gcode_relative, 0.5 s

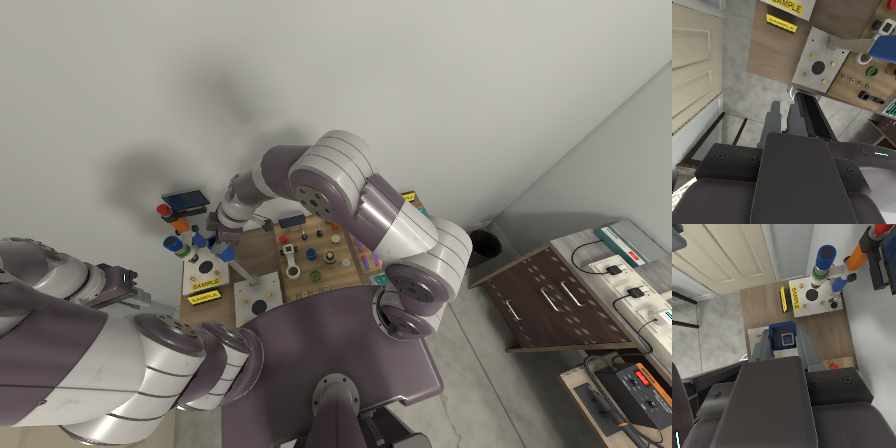R 355 218 384, 1 62 -79, 100 1 2, 34. L 231 372 416, 0 0 -100, 14 -99 0, 13. Base. Camera 7 -16 931, 50 -14 -86, -27 -96 0

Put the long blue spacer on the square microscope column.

T1 G91 G1 X-0.2 Y-0.2 Z-12.1 A0.0 B0.0 C0.0 S0.3
